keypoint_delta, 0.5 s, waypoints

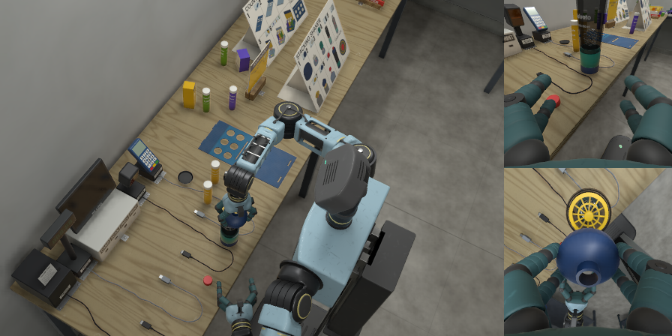R 55 1462 765, 0 100 1, 97 0 26, 63, tips 19 -39 130, 19 40 131, -19 37 131, -19 -37 131. L 66 1633 596, -13 25 96, 99 0 13, 88, tips 18 52 131, 19 -52 131, -19 -52 131, -19 53 131. Base. Camera 1737, 6 84 54, 100 -7 0

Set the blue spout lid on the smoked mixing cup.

R501499499515501503487501495t499534491i503447477m503448475r503551477 L501500499496499499505499500t500500500i500500500m500500500r500500500 B500500500
